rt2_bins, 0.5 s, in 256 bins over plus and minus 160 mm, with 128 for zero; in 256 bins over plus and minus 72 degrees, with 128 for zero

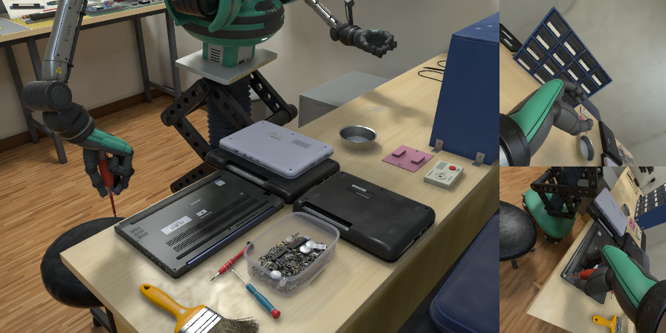R 134 -630 105, 9 -19 -98, 16 97 -17, 9, tips 16 33 124, 24 59 125, 5 56 125, -10 43 56, -22 42 51. L 363 211 207, 37 -93 -2, -93 -36 -3, 42, tips 15 -18 124, 23 -75 126, 6 -75 125, -10 -40 66, -21 -39 60. Base. Camera 765 -1092 584, -47 72 -51, 84 54 -2

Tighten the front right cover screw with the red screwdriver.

0 127 127 127 126 128 210 253 128 128 127 127 127 128 128 128 128 128 128 128 128 128 128 128 128 128 128 128 128 143 128 128 128 128 128 128 128 128 128 128 128 128 128 128 128 128 128 128
